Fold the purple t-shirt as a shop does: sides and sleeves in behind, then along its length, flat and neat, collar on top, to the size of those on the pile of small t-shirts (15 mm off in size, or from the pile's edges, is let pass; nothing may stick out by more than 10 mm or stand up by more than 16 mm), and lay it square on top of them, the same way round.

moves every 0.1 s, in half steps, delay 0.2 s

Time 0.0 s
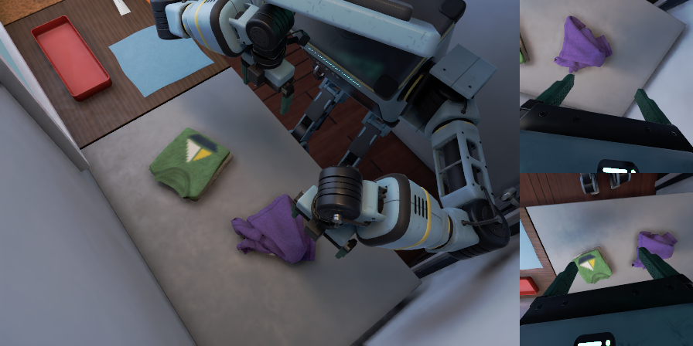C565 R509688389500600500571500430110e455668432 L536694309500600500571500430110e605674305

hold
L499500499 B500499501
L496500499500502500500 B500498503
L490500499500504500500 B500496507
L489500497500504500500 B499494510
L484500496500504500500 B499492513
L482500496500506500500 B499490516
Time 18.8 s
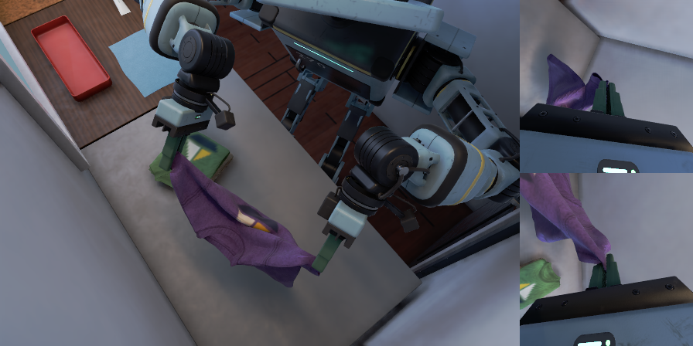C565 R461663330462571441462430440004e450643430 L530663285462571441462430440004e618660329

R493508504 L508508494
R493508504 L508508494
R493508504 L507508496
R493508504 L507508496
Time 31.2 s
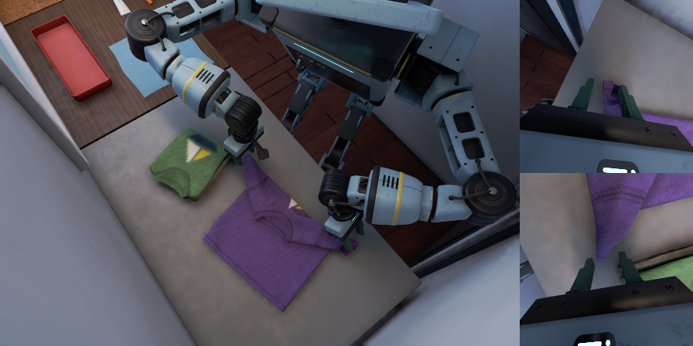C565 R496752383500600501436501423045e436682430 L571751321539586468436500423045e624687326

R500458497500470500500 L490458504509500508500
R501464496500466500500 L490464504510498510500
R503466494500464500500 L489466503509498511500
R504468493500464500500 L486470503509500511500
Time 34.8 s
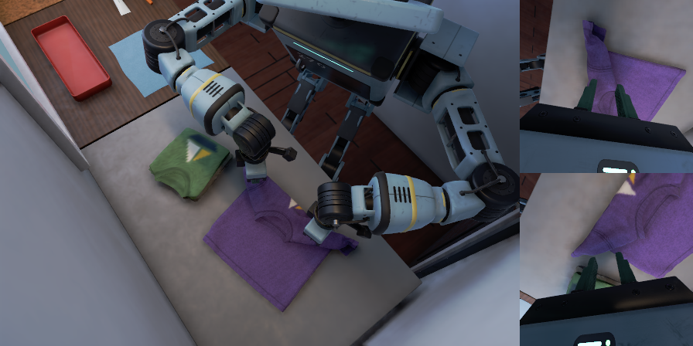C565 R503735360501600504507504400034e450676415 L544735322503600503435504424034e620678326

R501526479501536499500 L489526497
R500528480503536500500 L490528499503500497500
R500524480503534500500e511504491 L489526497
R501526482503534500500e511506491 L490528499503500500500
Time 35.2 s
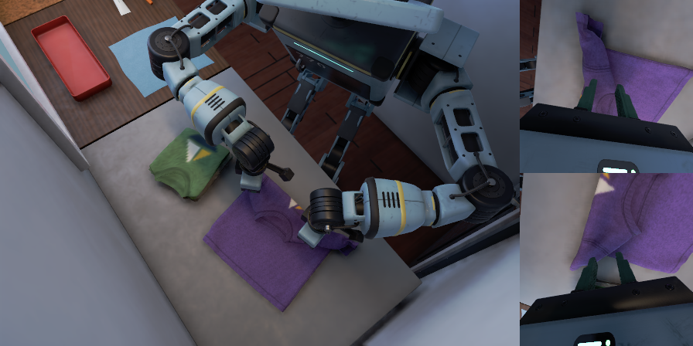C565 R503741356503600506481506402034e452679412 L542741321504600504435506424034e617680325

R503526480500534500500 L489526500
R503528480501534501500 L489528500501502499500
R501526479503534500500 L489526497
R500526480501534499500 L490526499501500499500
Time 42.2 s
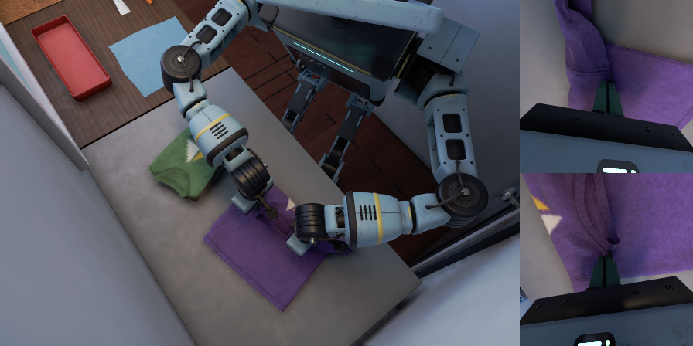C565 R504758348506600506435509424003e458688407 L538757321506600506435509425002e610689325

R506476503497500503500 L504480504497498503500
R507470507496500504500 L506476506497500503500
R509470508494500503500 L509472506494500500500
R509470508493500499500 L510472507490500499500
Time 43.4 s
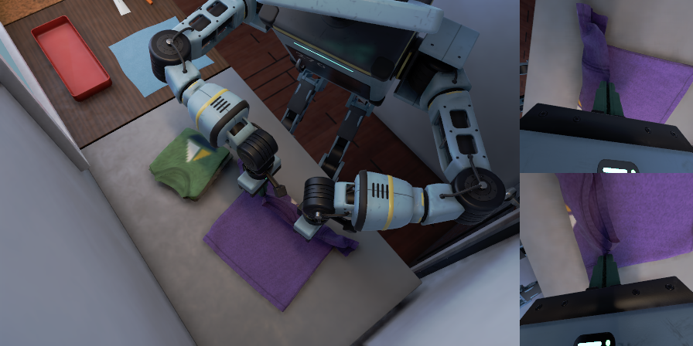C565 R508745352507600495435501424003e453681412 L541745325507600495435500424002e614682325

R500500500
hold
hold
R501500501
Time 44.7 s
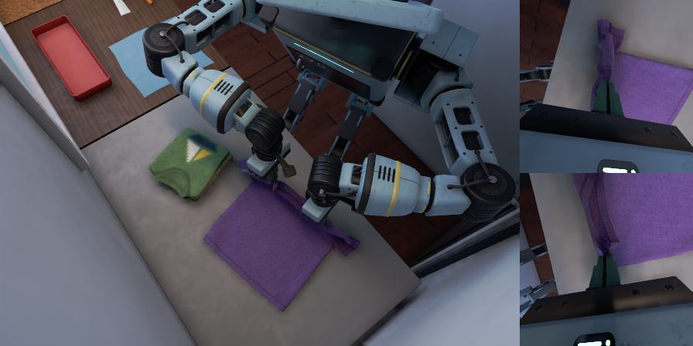C565 R516739360513599489435500424003e449679415 L549740333513598489435500424002e616678326

R529506531494500494500 L526504528494500494500
R527510529494500494500 L526510528496500493500
R527516529497500494500 L527514529496500493500
R527520529497500494500 L526518528496500493500
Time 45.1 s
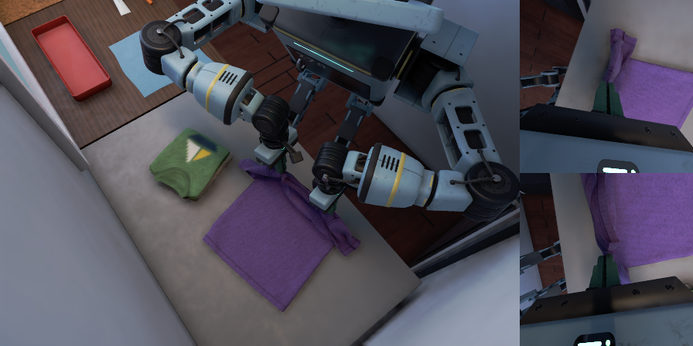C565 R522740367518597484435500424003e447678416 L554740339518597485435500424002e618677326

R527522529496500493500 L524520527497500494500
R524524527494500494500 L524522527497500494500e494504500
R523526525496500496500 L526522525496500496500
R522526524496500496500 L522524524496500496500
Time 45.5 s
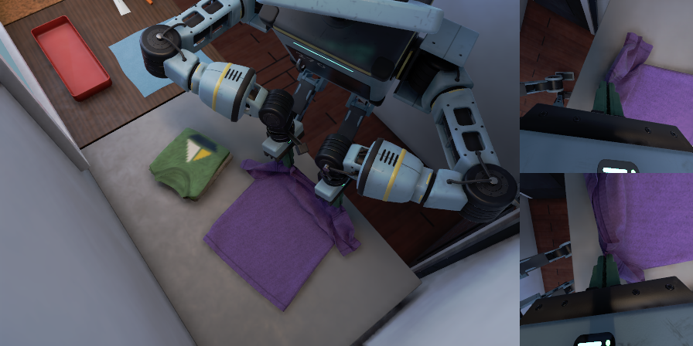C565 R528744373522596481435500424003e447682417 L560744345522596482435501424002e618679326

R520528522 L520528522
R519532521499500499500e506518494 L519530521497500497500
R519534518499500496500e507520496 L519530518497500497500
R514530517 L514526514
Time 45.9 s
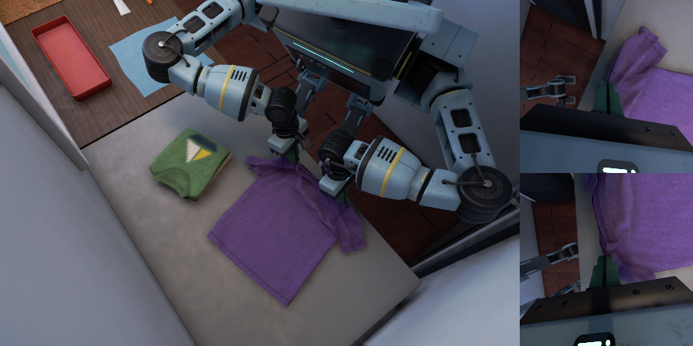C565 R533750378524595479435500424003e447687416 L565750350525595479435500424002e617681325

R509522511499500499500 L510520510
L506512506
R501502501
hold
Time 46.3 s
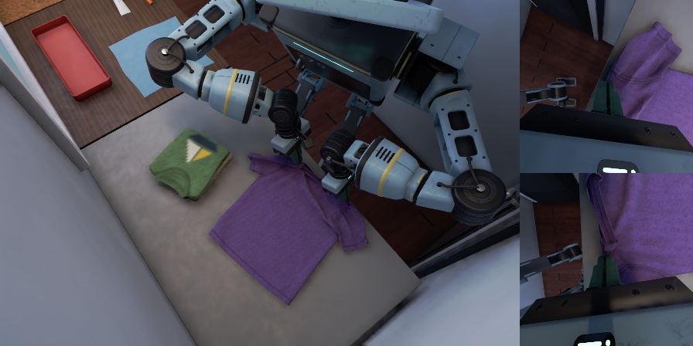C565 R535756381526594478435500424003e448691416 L568755353526594478435500424002e617684325

R500500500 L500500500499500499500
hold
hold
R496490493500498503500 L494490492501502501500
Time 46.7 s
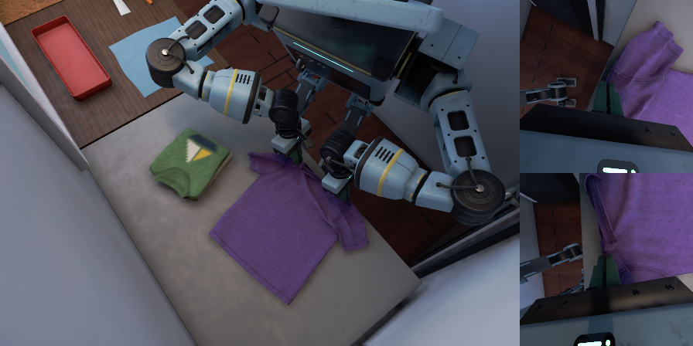C565 R535756381526594478435500424003e448691416 L568755353526594478435500424002e617684325

R488478486501494504500 L487478485504506501500
R480466478503490506500 L478466476506508503500
R473458471503490508500 L474460472507510504500
R471452466502488510500 L470456468507512504500
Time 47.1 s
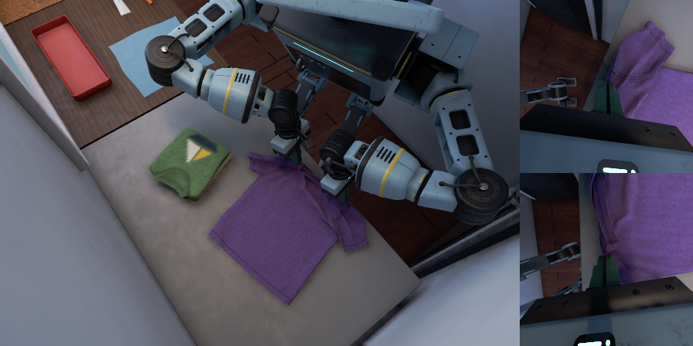C565 R534753379525595479437500422003e448689415 L566752351525595479433501426002e617683325

R473452468503488508500 L471456466507514504500
R473452468503488508500 L471454466507512504500
R471454466502488510500 L471456466507512504500
R471454466502488510500 L471456466507512504500e499476501
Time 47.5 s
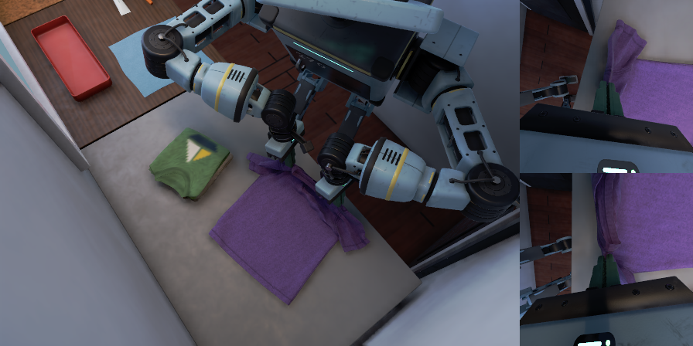C565 R528743372520597483444497417003e448681416 L559742344520596483426503432002e619678326

R471456466503488508500e506482497 L471456466507512504500e497476503
R471454466503488506500e506470500 L468454467507512504500e494478503
R470456468503490506500 L468456467507510504500
R470452465502490507500 L468454467504510504500
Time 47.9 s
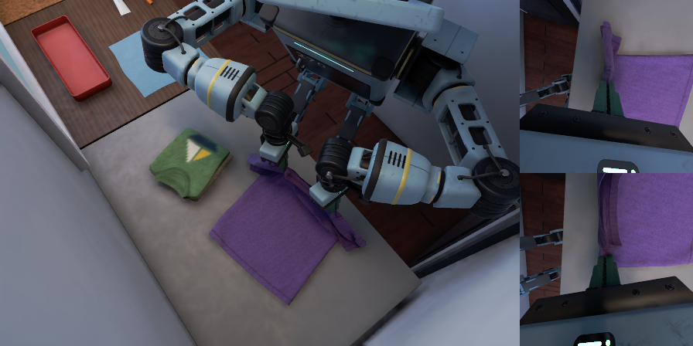C565 R521733365515598487452496412003e449675415 L553732337516598487421504439002e619673326

R470456465503490506500 L470456465504510504500
R470456465504490507500 L470458465504510504500
R470456465503490508500 L470458465506510506500
R470456465502490507500 L468456467506510506500
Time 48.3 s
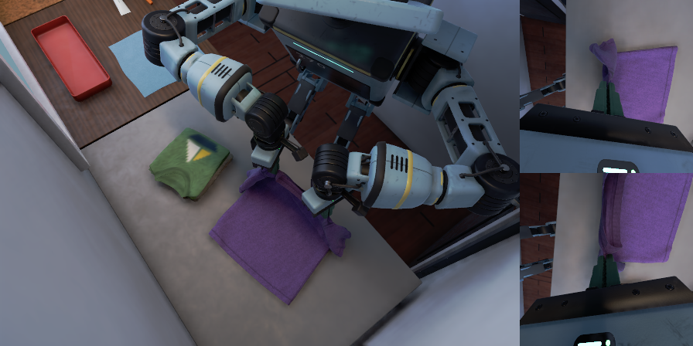C565 R515723357512599490459496409003e451669415 L546722329512599490416505446002e617670327

R468458467503490506500 L470456468504510504500
R474466472503492506500 L476466473503508503500
R483476480501496504500 L481476479503504503500
R491488489500498503500 L491488489501502501500
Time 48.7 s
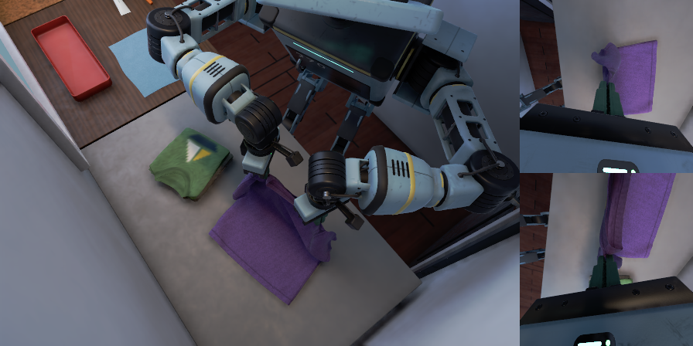C565 R508713350508599494466497406003e454665413 L540713322508599494412504453002e613668327

L497496497
hold
hold
hold
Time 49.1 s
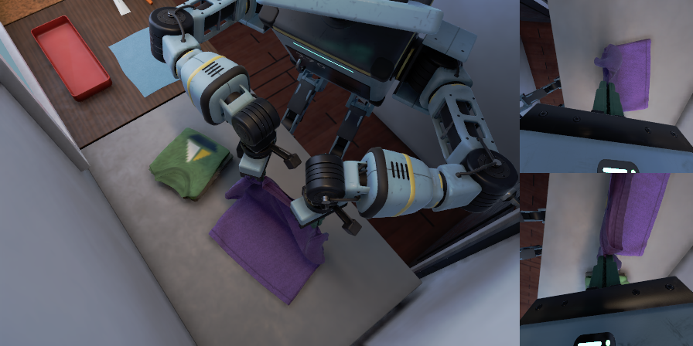C565 R506711348506600494468496405003e456664412 L538711320507600495411503454002e610667327

hold
hold
hold
hold
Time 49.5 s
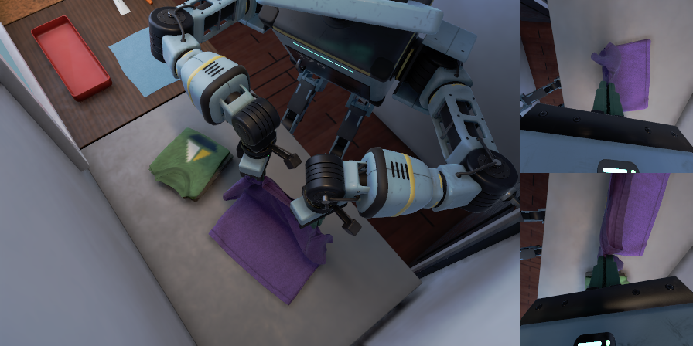C565 R506711348506600494468496405003e456664412 L538711320507600494411503454002e610667327

hold
hold
hold
hold
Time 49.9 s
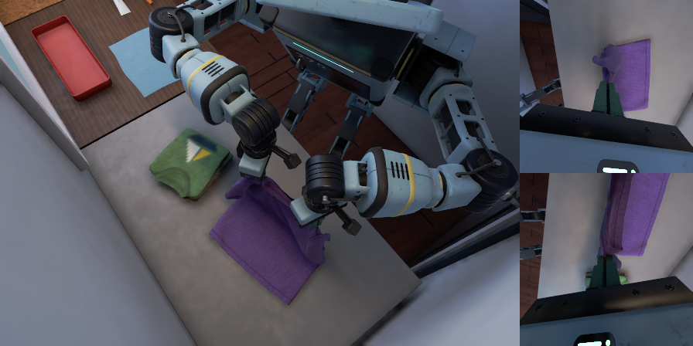C565 R506711348506600494468496405003e456664412 L538711320507600494411503454002e610667327

hold
hold
hold
hold
hold
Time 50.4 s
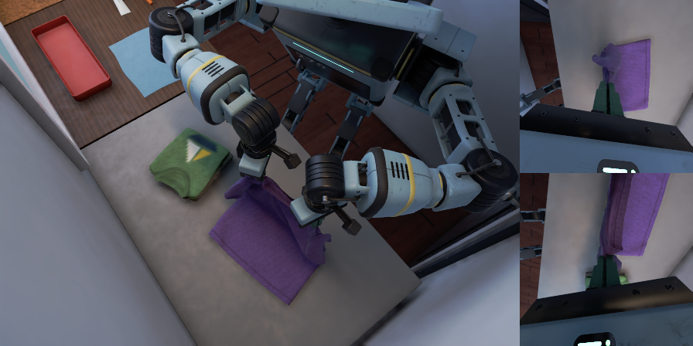C565 R506711348506600494468496405003e456664412 L538711320507600494411503454002e610667327

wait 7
R506508506500500497500 L506508506499500499500
R511518511 L511518511e511500500
R517528517497502497500 L519530518497498497500
R523536522496504496500 L524534524496496496500
R524540527497504494500 L527540526496496496500
R524538527497502494500 L526538525496498496500
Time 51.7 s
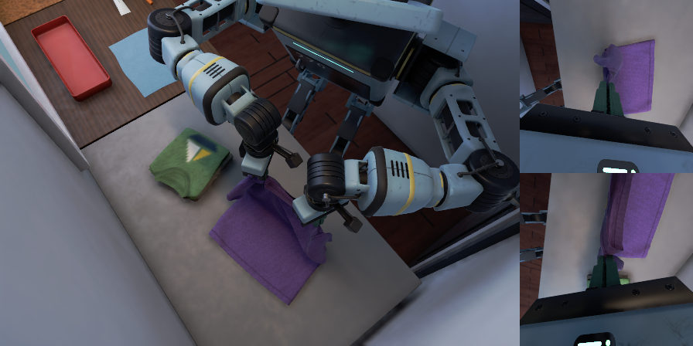C565 R508714349507600494467496406003e455666413 L540713322508599493412504453002e612667327

R526540525497502494500 L526538525497498494500
R526540525497504494500 L526538528496496496500
R524538527497504494500e490514504 L526538528496496496500
R526536528496504496500e490510504 L526538528496496496500
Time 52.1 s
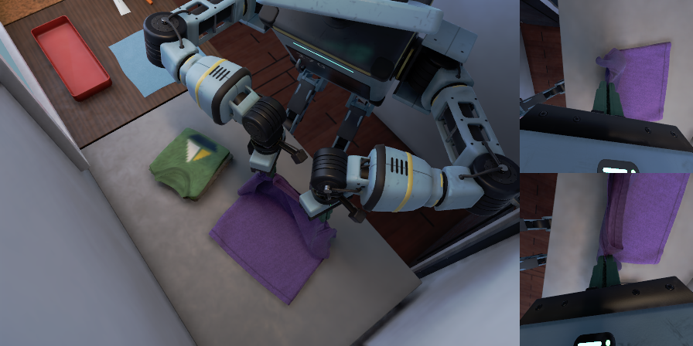C565 R514722355511599490465495406003e452670414 L545722327511599490413505451002e616671327

R526538528496504496500 L526538528496498496500e513510498
R526538528496502496500 L527538526496498496500e508508500
R526536525493502496500 L526534528494500497500
R524538527493502496500 L526536528494500497500
